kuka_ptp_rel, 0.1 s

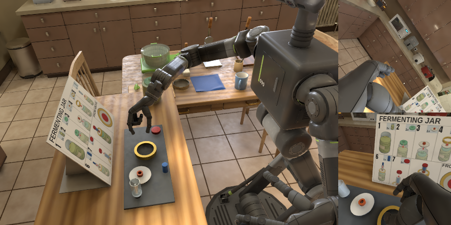R joints 61 38 -67 101 -133 53 -101, 545 -52 1030, 4 58 -81, 100 -7 0, 26, tips 15 19 124, 15 76 125, 6 43 74, -10 40 66, -21 39 59. L joints -2 32 68 127 86 -85 74, 317 443 1239, 63 -77 -9, -75 -64 19, 96, tips 15 12 123, 21 -106 124, 4 -106 125, -13 -107 122, -28 -104 102. Torso joints 386. Base. Camera 521 725 1718, -10 -78 -62, -99 16 -5

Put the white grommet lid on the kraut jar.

R: PTP_REL {A1 -1.17, A2 -2.91, A3 0.02, A4 -2.33, A5 -2.26, A6 -2.22, A7 1.38}
R: GRIP(26.1)
